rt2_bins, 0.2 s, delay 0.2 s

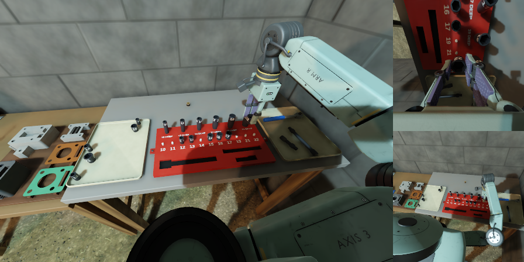R 595 -277 119, 0 0 -100, 100 -2 0, 29. Base. Camera 235 -12 460, 68 -11 -73, -16 -99 0

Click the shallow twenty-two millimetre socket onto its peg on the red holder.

0 127 124 112 128 128 128 254 128 128 128
